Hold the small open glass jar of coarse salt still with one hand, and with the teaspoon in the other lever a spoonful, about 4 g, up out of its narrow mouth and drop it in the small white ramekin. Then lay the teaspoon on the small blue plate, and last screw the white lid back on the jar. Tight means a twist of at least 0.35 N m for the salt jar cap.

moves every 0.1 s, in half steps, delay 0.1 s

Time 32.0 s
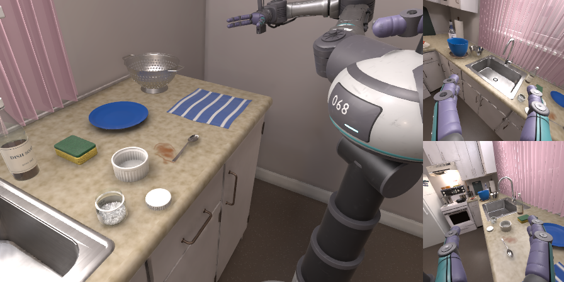C535 R523542456434507425426512566083t500450596i508549597m492549597e600529463 L530510284405529491487489599083t500550596i508451597m492451597e607533267

hold
R500504500 L500504500
R500514500e500514500 L500514500e500514500
R500526500e500530500 L500528500e500528500
R500538500e500540500 L500538500e500540500
R500550500e500544500 L500548500e502546499
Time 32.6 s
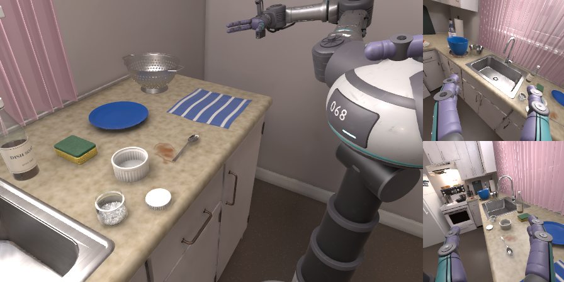C535 R523547456434507425426512566083t500450596i508549597m492549597e600534463 L530516284405529491487489599083t500550596i508451597m492451597e608539267

R500552500e501546502 L500552500e504548498
R500542500e500540500 L500542500e502542499
R500540500e500540500 L500540500e500540500
R500536500e500540500 L500536500e498538501
R500538500e500540500 L500538500e500540500
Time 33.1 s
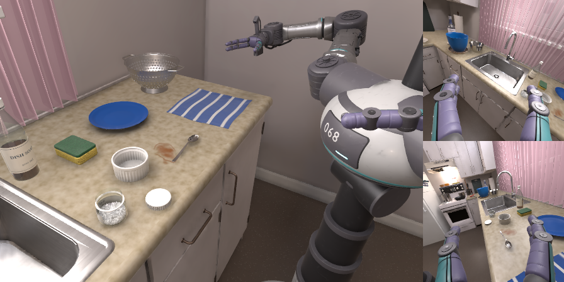C535 R523560456434507425426512566083t500450596i508549597m492549597e600546463 L530528284405529491487489599083t500550596i508451597m492451597e608551266

R500540500e500540500 L500540500e500540500
R500540500e500540500 L500540500e500540500
R500538500e500538500 L500538500e500540500
R500536500e500538500 L500536500e500538500
R500534500e500538500 L500534500e500536500
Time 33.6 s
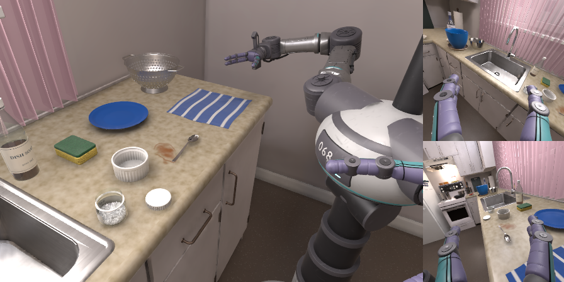C535 R523570456434507425426512566083t500450596i508549597m492549597e600555463 L530538284405529491487489599083t500550596i508451597m492451597e608560266

R500528500e501534497 L500528500e498532501
R500516500e501522497 L500516500e496522502
hold
hold
hold
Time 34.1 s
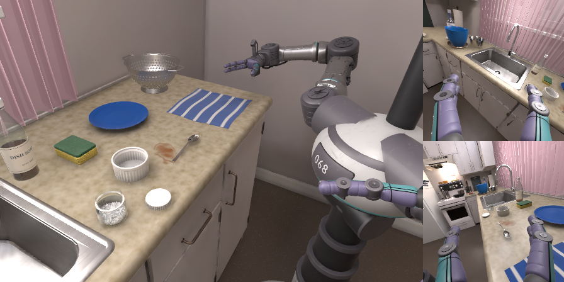C535 R523575456434507425426512566083t500450596i508549597m492549597e600562462 L530543284405529491487489599083t500550596i508451597m492451597e607566267

R500502500
hold
R497508493505492502500t500503500i500497500m500497500 L486508508500502500500t500496500i500504500m500504500
R491522480518476507500t500507500i500493500m500493500 L462522523499504503500t500495500i500505500m500505500
R486534467529462512500t500510500i500490500m500490500 L440536537497508503500t500495500i500505500m500505500
R483542461532454514500t500511500i500490500m500490500 L426546545497510503500t500497501i500502501m500502501
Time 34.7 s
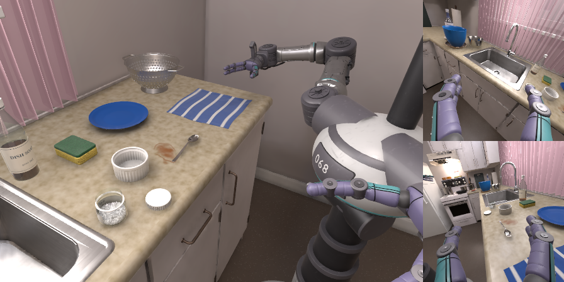C535 R522578453444512418418504557077t500455596i508544597m492544597e595563466 L524546287404528493490489599079t500546596i508455597m492455597e604565267

R484542459534450518500t500509500i500490500m500490500 L424552550497508503500t500485502i500511502m500511502
R485540461535448520500t500507500i500489500m500489500 L425554554498508505500t500499500i500501500m500501500
R487538464534448523500t500505500i500489500m500489500 L430556554498508505500t500493501i500506501m500506501
R487536464530448524500t500505500i500489500m500489500 L434560554497508503500t500506498i500496498m500496498
R486532467530448524500t500506500i500489500m500489500 L438564557497508503500
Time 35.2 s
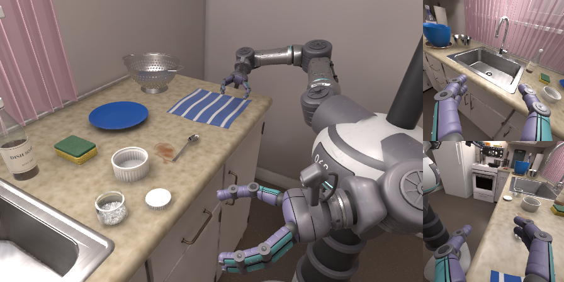C535 R519590442482534407404475509050t500467597i508528597m492528597e579568471 L504561302403524500498492600066t500538598i508461598m492461598e587560269

R487532471529450527500t500507500i500489500m500489500 L441564560497508503500
R488530472527450528500t500508499i500488499m500488499 L445566560498510505500e423526522
R486528473527448528500t500508499i500488499m500488499 L450568561498510505500i500499500m500499500e425538523
R484528474527448528500t500509500i500494500m500494500 L453570564497508503500
R483526477526450530500t500510500i500495500m500495500 L457570567495508504500
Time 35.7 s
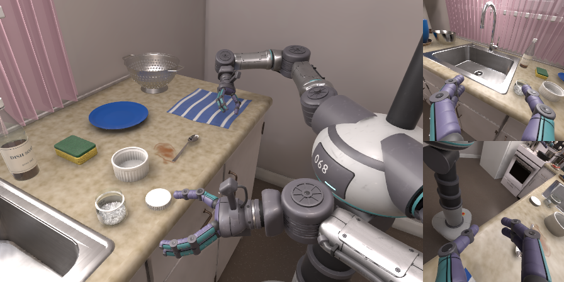C535 R515598434514557419422457455023t500477596i508512597m492512597e563573472 L488579319402520508507494600075t500543596i508457597m492457597e566567276

R484524478524450531500t500511500i500497500m500497500 L461570567496508506500
R482522479524448531500t500506499i500497499m500497499 L463572566498510505500
R480520478526448530500t500513494i500487495m500487495 L464572568497510503500
R479518481526450530500t500502500i500499500m500499500 L466572569495510504500
R477516482524450531500t500501501i500501501m500501501 L469568565496510506500
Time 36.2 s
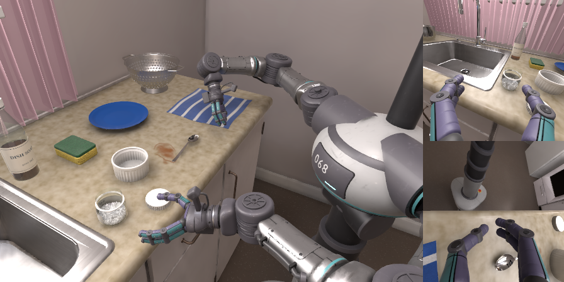C535 R510605429528580447468456416000t500492593i508504595m492504595e550579468 L477599338403517516516497599075t500543596i508457597m492457597e550580289

R475514482524450531500t500508497i500495498m500495498 L474560557498510505500
R474512481526450530500t500498501i500503501m500503501 L482542540499506503500
R472510481526450530500t500499500i500501500m500501500 L493518518
R470508480527450532500t500496503i500505502m500505502
R470506480527452532500
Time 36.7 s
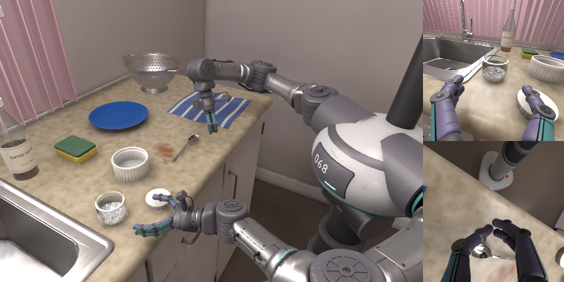C535 R503609425519596481523477405002t500492595i508505596m492505596e538582462 L472610349403514522522500598075t500543596i508457597m492457597e546588297

R470502480527452532500e470494480
R469500479529452533500e472492480
R468498477529454533500e473496479
R467496475529456533500e473494479
R467492473532456534500e475490478
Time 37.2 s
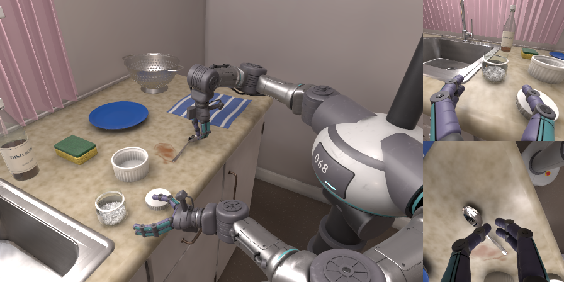C535 R495610420493599508561511421005t500491596i508508597m492508597e532581457 L472610349403514521522499598075t500543596i508457597m492457597e546588297

R468488470533456536500e477484477 Le500502500
R470488471531460532500
R474488476528464529500
R481490482520474522500
hold
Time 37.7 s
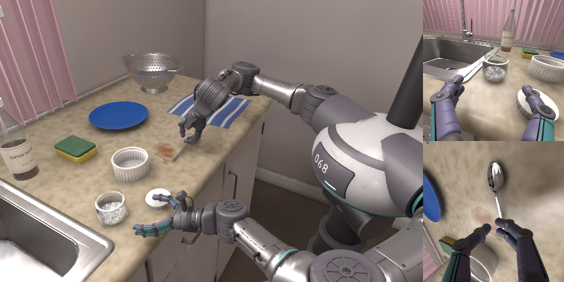C535 R485606412454585527575553462005t500491596i508508597m492508597e526578451 L472610349403514521522499598075t500543596i508457597m492457597e546588297

hold
hold
L476504506
R500500500 L454510513
L443514518
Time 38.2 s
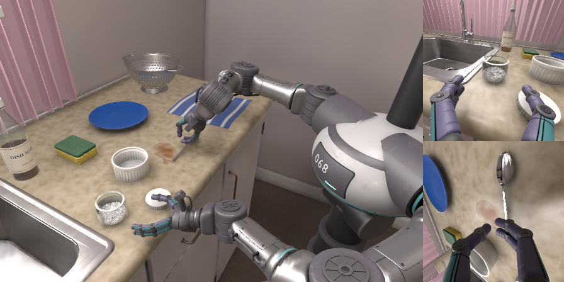C535 R484606411451583527575556464005t500491596i508508597m492508597e526578451 L470611349403514521522500598075t500543596i508457597m492457597e545588299

L440514517
L447510514
L458506509
L468504507
L476502506
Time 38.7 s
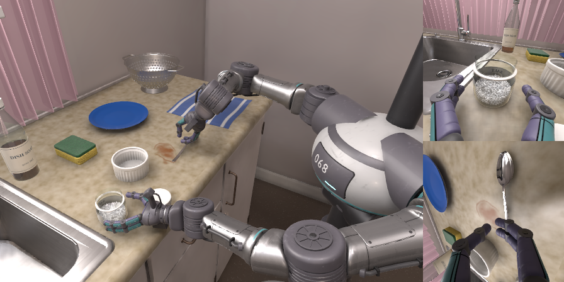C535 R484606412452583527575555464005t500491596i508508597m492508597e526578451 L455614353403515522522500598075t500543596i508457597m492457597e541592316

L486502504
L496500500
hold
Lt500498500i500502500m500502500
Lt500494500i500505500m500505500
Lt500495500i500505500m500505500
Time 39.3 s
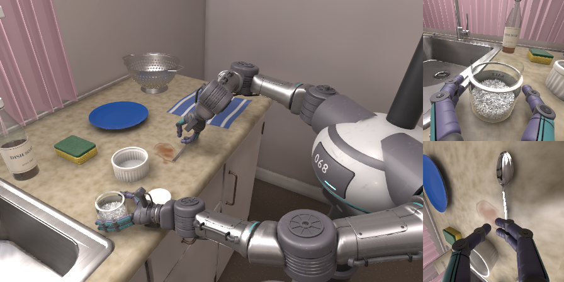C535 R484606412452583527575555464005t500491596i508508597m492508597e526578451 L452614354403515521522500598073t500542596i508458597m492458597e541593319

Li500505500m500505500
Lt500498500i500505500m500505500
Li500505500m500505500
Lt500498500i500505500m500505500
Lt500497500i500505500m500505500
Lt500497500i500505500m500505500
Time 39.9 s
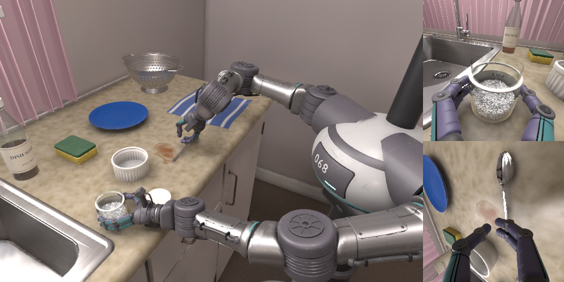C535 R484606412452583527575555464005t500491596i508508597m492508597e526578451 L452614354403514521522500598057t500536596i508467597m492468597e541593319

Lt500496500i500505500m500505500
Lt500494500i500505500m500505500
Lt500478497i500516498m500516498
Lt500465491i500527494m500527494
Lt500462488i500530492m500530492
Lt500461486i500532491m500532491
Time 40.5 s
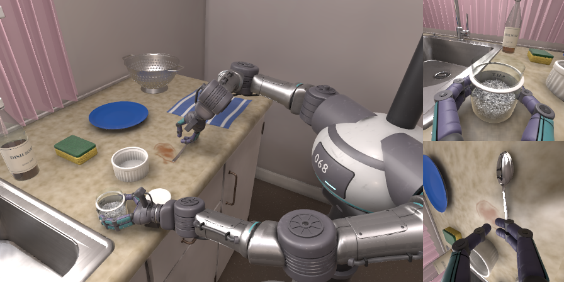C535 R484606412452583527575555464005t500491596i508508597m492508597e526578451 L452614354403514521522500598052t500533596i508470596m492470597e541593319

Li500533490m500533490
hold
hold
L502482499
L503466503501502502500
L514464513501504502500
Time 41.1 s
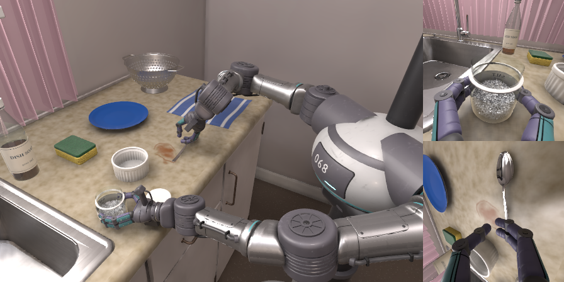C535 R484606412452583527575555464005t500491596i508508597m492508597e526578451 L453611354403514522522500597051t500533595i508470596m492470596e540590317

L529470527500506500500
L548482545499512498500
L559494557500516500500
L565498561498516501500t500461485e503502486
R500502500 L566498563500516500500e501502493
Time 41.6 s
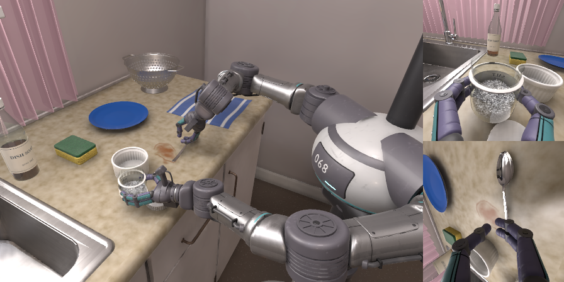C535 R484606412452583527575555464005t500491596i508508597m492508597e526578451 L466607367407514533533500594051t500533595i508470596m492470596e541586312

R501514502 L566498563500516500500
R503528503501498502500 L564500564500516500500
R503536503 L563500560500516500500
R503538501 L559504555500514500500
R503532501 L541520539500510500500
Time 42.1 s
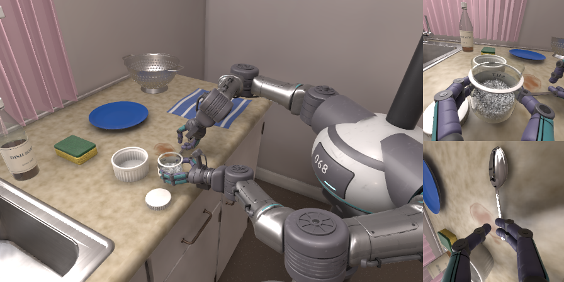C535 R484613412451583527575556465005t500491596i508508597m492508597e526580452 L482607382412514545545500589051t500532595i508470596m492470596e540586313

R503524501 L519536520
R500518500 L507532506
R499512498 L503522501
hold
R500502500 L500502500
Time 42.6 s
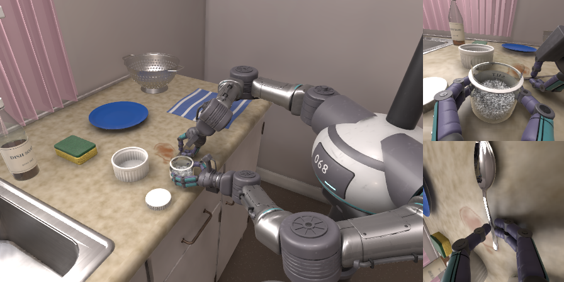C535 R485618412451583527575556465003t500491596i508506596m492506596e527582452 L486614386413514548548500588051t500532595i508470596m492470596e541591316

Rm500503501
Ri500502501
Ri500503501
R497502503m500504502
R494500507499500498500
R494500507496502491500i500504501m500505502
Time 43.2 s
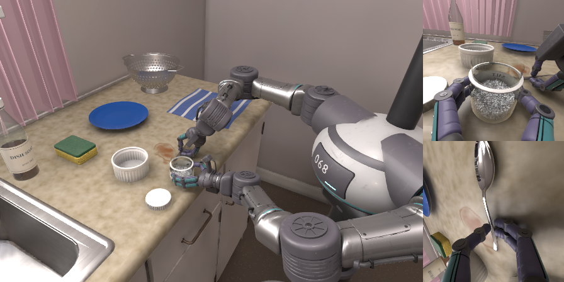C535 R484618413451583527575556465004t500491596i508507596m492506596e527582452 L486614386413514547548500588051t500532595i508470596m492470596e541591316

R495502504494502485500
R497502503491500480500m500505501
R495504504488500477500 L500500500
R494504502487500475500m500506501
R496504502490500476500m500505502
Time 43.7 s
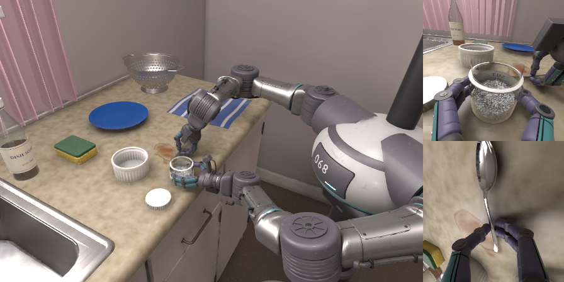C535 R483618413468593519584537460005t500491596i508507596m492507596e527581452 L486614386413514548548500588051t500532595i508470596m492470596e541591316

R496504502491500478500t500501499m500506502
R496504502491500480500i500504502
Rm500506503
R500504500498500496500
Rt500503499i500499500m500501501
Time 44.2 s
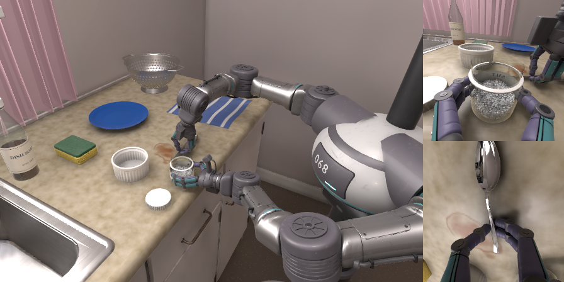C535 R483618413480597513588524458004t500491596i508507596m492507596e526580451 L486614386413514547548500588051t500532595i508470596m492470596e541591316

Rt500507497i500496499m500497499
Rt500510495i500494497m500494497
Rt500510495
Ri500495498m500494498
hold
Rt500509496
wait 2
R501496502t500511495i500493497m500492497
R501488502
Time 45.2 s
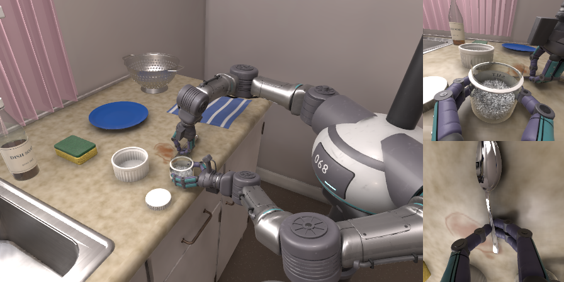C535 R483618413480597513588524458002t500493595i508505596m492506595e526581451 L486614386413514547548500588051t500532595i508470596m492470596e541591316

R500480500m500491496
R500472500t500506498i500493497m500494498e497496497
R500468500i500497499m500498500e499494498
R500468500t500505498i500496498m500497499e496494495
R500480500t500497503i500501502m500502502
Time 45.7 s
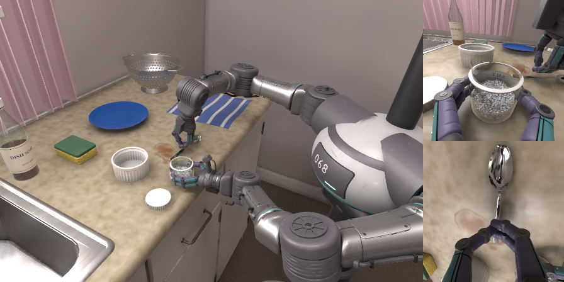C535 R483612414480597513588524458000t500499593i508502595m492503595e525579451 L486614386413514547548500588051t500532595i508470596m492470596e541591316

Rt500499503i500499502m500499502
hold
Rt500502499i500498499m500498499
Rt500504498i500496498m500497498
Rt500504498m500497498
R502502499502502506500t500503499i500497499m500498499
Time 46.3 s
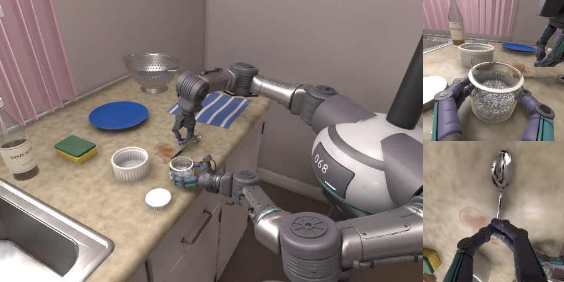C535 R483610414480597513588524458000t500498595i508502596m492503596e525579451 L486614386413514547548500588051t500532595i508470596m492470596e541591316

R504506498507506512500t500499500i500501500m500501500
R506508498511508519500t500495500i500504500m500504500
R507510495515510524500t500493500i500505500m500505500
R507514495516510526500m500504501
R507514495513510525500t500497501
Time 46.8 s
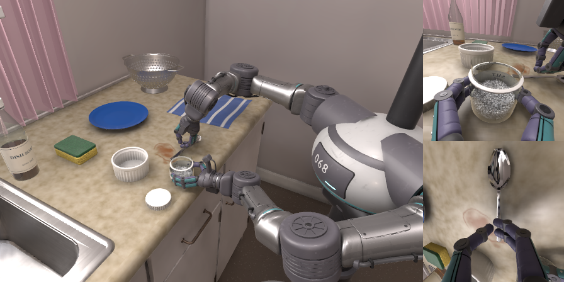C535 R484612413466591524580541456001t500493595i508506596m492506596e525579451 L486614386413514547548500588051t500532595i508470596m492470596e541591316

R505514496509508522500
R503516497509506516500
R504516498506504508500
R503516501
R499512503
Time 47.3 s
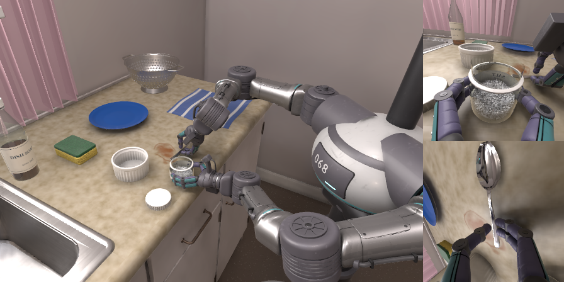C535 R485617412455583533570556455005t500492596i508508597m492508597e525582450 L486614386413514547548500588051t500532595i508470596m492470596e541591316

R495504504
R493502503498500496500
R494500502493500488500m500501500
R496500502488500481500
R497502503484500478500
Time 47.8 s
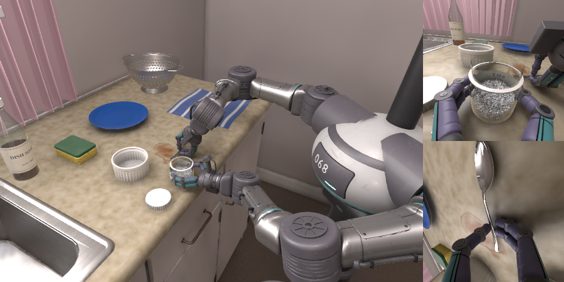C535 R483618413462588529574548452004t500491596i508507596m492507596e525581450 L486614386413514547548500588051t500532595i508470596m492470596e541591316

R497502503483500477500
R497502503484500474500m500502501
R496502502485500476500
R496504502487500480500e498506496
R496504502491500484500t500501499m500503501
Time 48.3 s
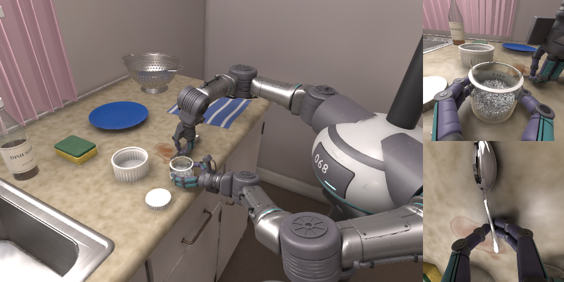C535 R483618413482597515582524447005t500491596i508507596m492507596e525581450 L486614386413514548548500588051t500532595i508470596m492470596e541591316

hold
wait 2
Rt500501500i500497500
Rt500500501i500496500m500502501
Ri500496500
Rt500501500i500499500m500501501
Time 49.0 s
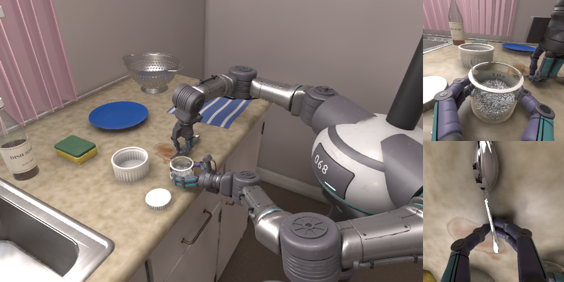C535 R482618414485598514582520447005t500490596i508506597m492507596e525581450 L486614386413514547548500588051t500532595i508470596m492470596e541591316

Rt500507497i500498499m500498500
Rt500511494i500496497m500495498
Rt500512494i500493497m500493498
Ri500493497
Rt500507497i500493497m500494498
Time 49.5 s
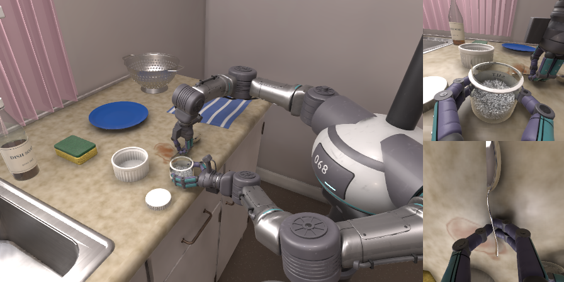C535 R482618414485598514582520447000t500495594i508504596m492505595e525581450 L486614386413514547548500588051t500532595i508470596m492470596e541591316

hold
Ri500493497
hold
hold
R501494502t500510495i500491496m500493497
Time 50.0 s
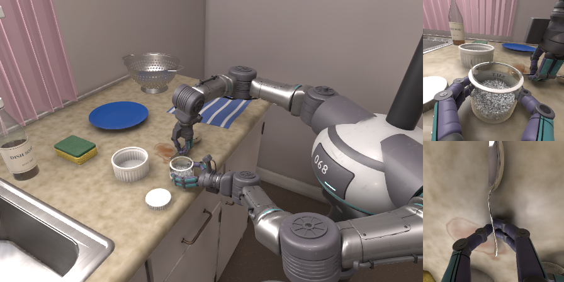C535 R482618414485598514582520447000t500494595i508503596m492505595e525581450 L486614386413514547548500588051t500532595i508470596m492470596e541591316

R501486502
R500478500m500492496
R500472500t500510495i500490495
R502468499
R502468499
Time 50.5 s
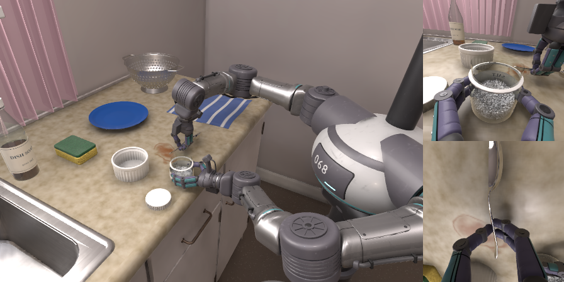C535 R482613414485598514582520447000t500495595i508503596m492504595e525579450 L486614386413514547548500588051t500532595i508470596m492470596e541591316

R500480500
R500492500
hold
hold
R501496497493514499500
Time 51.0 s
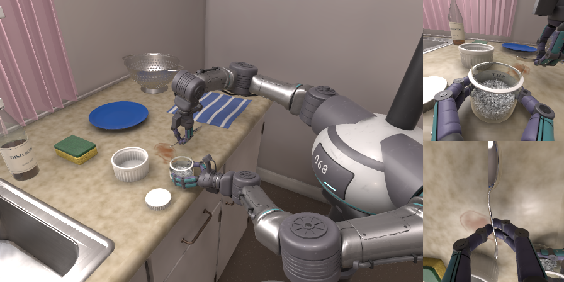C535 R483610414485598514582520447000t500495595i508503596m492504595e524578449 L486614386413514547548500588051t500532595i508470596m492470596e541591316

R504492494486530497500
R506490493482542499500e502506504
R506490493481546497500
R505490491481548495500
R505490491481548495500
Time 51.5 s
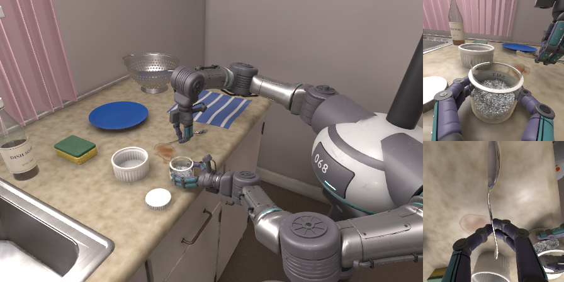C535 R484608412491599504560509421000t500495595i508503596m492504595e525578450 L486614386413514547548500588051t500532595i508470596m492470596e541591316

R508490492482548495500
R508488492483548492500
R505488491483548490500
R505490491483548490500
R508490492484548487500e501504502
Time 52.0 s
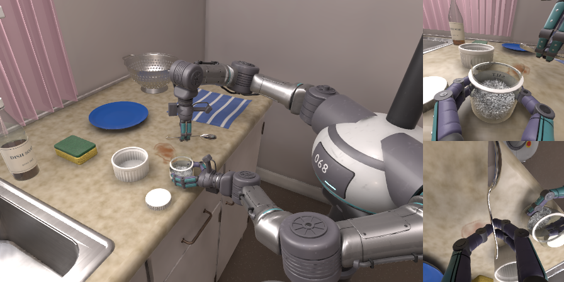C535 R485605409496599490518491402000t500494595i508503596m492504595e526577451 L486614386413514547548500588051t500532595i508470596m492470596e541591316

R508490492484548487500e501506502
R505490491486548487500
R505488491487548484500
R508488492486546482500
R508490492486546482500
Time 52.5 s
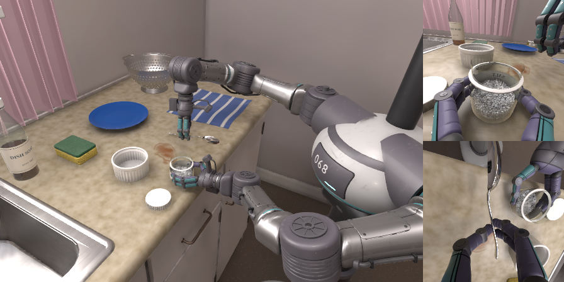C535 R487602407502597476471478407000t500494595i508503596m492504595e526578452 L486614386413514547548500588051t500532595i508470596m492470596e541591316

R506490493487546480500
R505490491489546479500
R507490491490546476500
R507490491490546476500t500509496i500490494
R505490491490544476500e501504502
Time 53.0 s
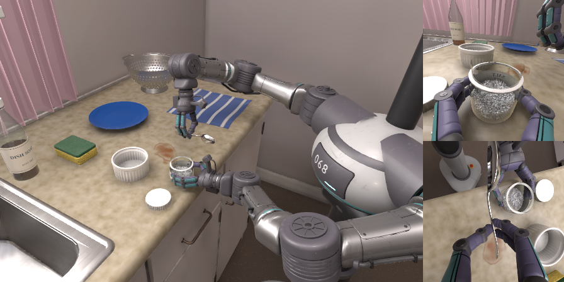C535 R489599404508593463430479432000t500494595i508503596m492504595e527577453 L486614386413514547548500588051t500532595i508470596m492470596e541591316

R506492493489542474500e501506502
R506492493490542472500e501504502
R508492492492544471500
R507492491492542471500
R507492491493540468500
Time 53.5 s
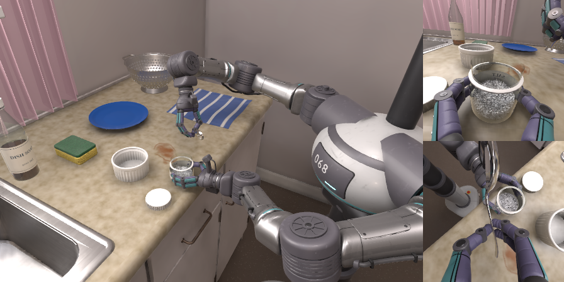C535 R490597402513586451405496468000t500494595i508502595m492504595e528578454 L486614386413514547548500588051t500532595i508470596m492470596e541591316

R506492493495540467500
R506492493495540467500
R507492491494538466500
R507492491493538464500
R505492491495538463500
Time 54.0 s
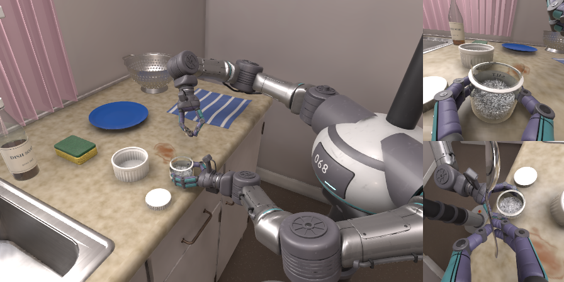C535 R492595400519579441403523500000t500494595i508502595m492504595e529578454 L486614386413514547548500588051t500532595i508470596m492470596e541591316

R506492493495536463500
R506492493497534462500
R508492492498532460500
R507492491498532460500e501506502
R505492491498532460500e501508502
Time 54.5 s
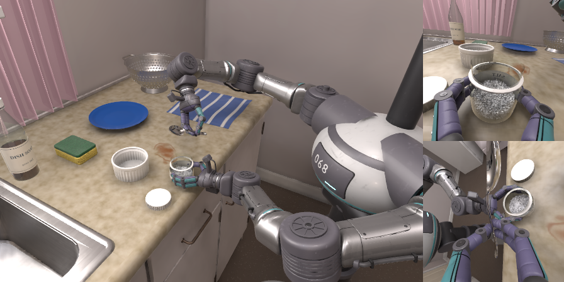C535 R494593397524567430426559531000t500494595i508502595m492504595e529578455 L486614386413514547548500588051t500532595i508470596m492470596e541591316

R505492491498530460500e501508502
R507492491499528457500e505502502
R507492491498528455500e503500503
R506492493499528457500e502504504
R506492493501526456500e503502501
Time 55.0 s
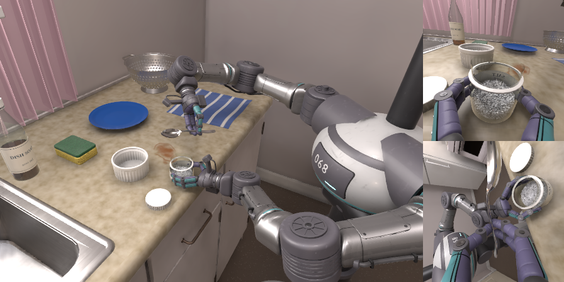C535 R495591395528555421467582546000t500494595i508502595m492504595e530579456 L486614386413514547548500588051t500532595i508470596m492470596e541591316

R507492491500524454500
R507492491499522452500
R507492491501520452500
R507492491502520454500
R507492491502518454500
